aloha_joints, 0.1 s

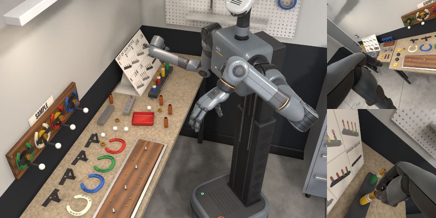R joints -10 15 50 97 -20 -100 84, 145 -688 1015, 0 -1 -100, -76 -65 0, 0, tips 17 39 123, 24 55 124, 6 51 124, -14 43 56. L joints 14 85 27 123 86 -97 34, 473 380 1430, 0 0 -100, -100 0 0, 96, tips 17 13 122, 29 -106 123, 6 -107 125, -18 -107 121. Torso joints 856. Base. Camera 1051 1258 2318, -33 -71 -63, -90 44 -3
[0.242, 1.475, 0.474, 2.143, 1.498, -1.685, 0.587, 1.00, 0.017, 0.013, 0.122, 0.029, -0.106, 0.123, 0.006, -0.107, 0.125, -0.018, -0.107, 0.121, -0.174, 0.265, 0.865, 1.700, -0.354, -1.750, 1.466, 0.00, 0.017, 0.039, 0.123, 0.024, 0.055, 0.124, 0.006, 0.051, 0.124, -0.014, 0.043, 0.056, 0.856, 0.000, 0.000, 0.000]

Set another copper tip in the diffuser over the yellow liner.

[0.238, 1.471, 0.478, 2.145, 1.496, -1.687, 0.586, 1.00, 0.017, 0.013, 0.122, 0.029, -0.106, 0.123, 0.006, -0.107, 0.125, -0.018, -0.107, 0.121, -0.110, 0.302, 0.885, 1.623, -0.387, -1.841, 1.586, 0.01, 0.017, 0.038, 0.123, 0.024, 0.056, 0.124, 0.006, 0.052, 0.124, -0.013, 0.042, 0.056, 0.857, 0.000, 0.000, 0.000]
